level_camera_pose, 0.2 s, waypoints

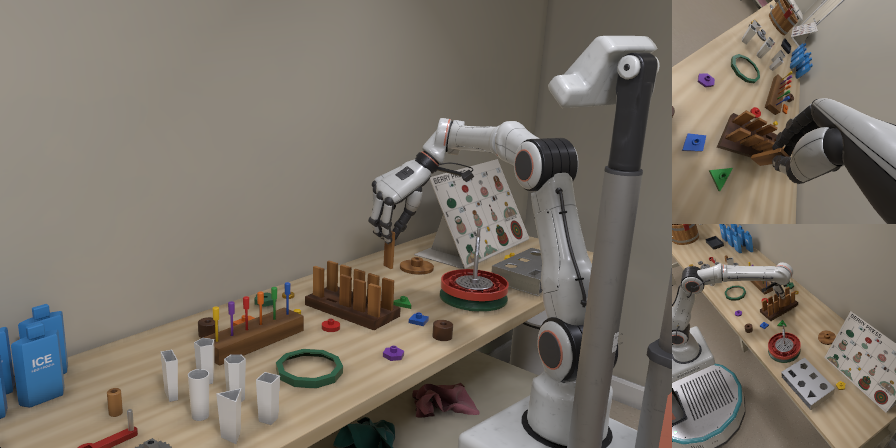R 149 533 1680, -16 97 20, -84 -3 -54, 3, tips 22 52 176, 34 77 177, 9 77 178, -14 60 80, -31 59 72. Base. Camera 734, 1 29 96, 100 -2 0
R537633670484597520416497446003t500500500i500500500m500500500r500500500l500500500 B500500500

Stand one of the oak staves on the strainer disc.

R550636672486597522410497456000t502522492i498490496m499489495l501499501
